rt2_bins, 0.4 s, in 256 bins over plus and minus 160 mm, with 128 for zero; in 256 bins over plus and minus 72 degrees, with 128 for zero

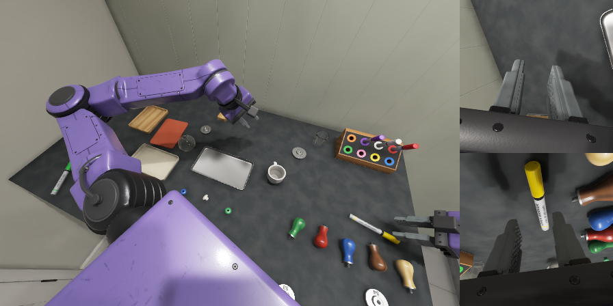R 493 -261 889, -5 50 -87, -99 -10 0, 38. L 474 266 996, 50 -23 -84, -79 27 -55, 30. Base. Head 40 55. Camera 105 46 1406, 44 37 -82, 64 -77 0

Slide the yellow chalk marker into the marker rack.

0 125 119 101 128 128 128 171 128 128 128 128 128 128 175 128 128 128 128 128
